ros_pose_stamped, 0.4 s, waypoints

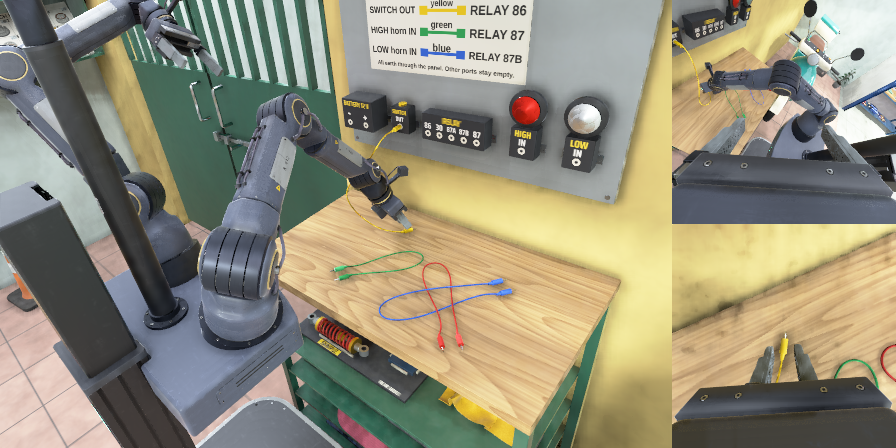R 651 -87 45, 46 -17 -87, -35 -94 0, 28. L 296 175 566, 3 -82 -58, -85 -32 42, 110. Base. Camera -221 -779 783, 56 63 -54, 68 -72 -13
right_pose: {position: {x: 0.6506, y: -0.0870, z: 0.0446}, orientation: {x: 0.951, y: -0.172, z: 0.251, w: 0.047}}
right_gripper: {position: 0.0282}
left_pose: {position: {x: 0.2962, y: 0.1753, z: 0.5657}, orientation: {x: 0.778, y: -0.427, z: 0.235, w: 0.396}}
left_gripper: {position: 0.1100}
base: {forward: 0.0000, left: 0.0000, turn_left: 0.000}

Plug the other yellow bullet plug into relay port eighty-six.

right_pose: {position: {x: 0.6582, y: -0.0894, z: 0.0156}, orientation: {x: 0.947, y: -0.188, z: 0.254, w: 0.052}}
right_gripper: {position: 0.0402}
left_pose: {position: {x: 0.2963, y: 0.1754, z: 0.5658}, orientation: {x: 0.778, y: -0.427, z: 0.236, w: 0.395}}
base: {forward: 0.0001, left: 0.0000, turn_left: 0.000}
